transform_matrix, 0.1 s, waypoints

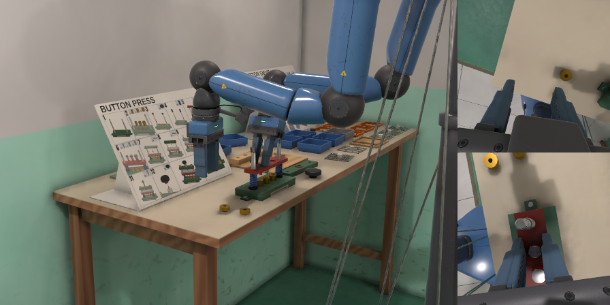R 413 78 97, -2 34 -94, 100 6 0, 25. L 391 330 132, 0 0 -100, 25 -97 0, 52. Base. Camera -460 1310 502, 60 -76 -25, -78 -62 0
right matrix: -0.057 0.998 -0.017 0.413 0.938 0.059 0.341 0.078 0.342 0.003 -0.940 0.097; gripper: 0.025
left matrix: 0.967 0.254 -0.003 0.391 0.254 -0.967 -0.003 0.330 -0.004 0.002 -1.000 0.132; gripper: 0.052
base: 0.000 0.000 0.000

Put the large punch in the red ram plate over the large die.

right matrix: -0.054 0.998 -0.016 0.416 0.939 0.056 0.341 0.075 0.341 0.004 -0.940 0.113
left matrix: 0.965 0.264 -0.003 0.391 0.264 -0.965 -0.003 0.329 -0.004 0.002 -1.000 0.131
